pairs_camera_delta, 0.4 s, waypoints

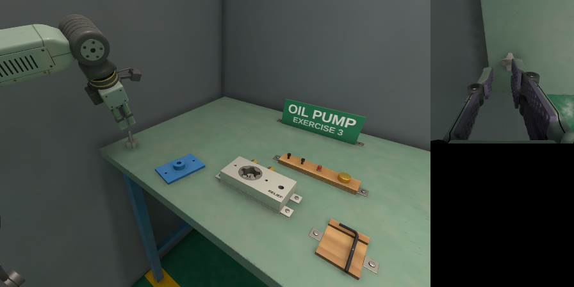R -267 -74 619, -7 50 86, 62 70 -35, 26. Camera 373, -1 -85 -52

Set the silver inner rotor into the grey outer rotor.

position x=-5 y=+23 z=+48 rotation rx=-26.4 ry=+2.4 rz=-3.4
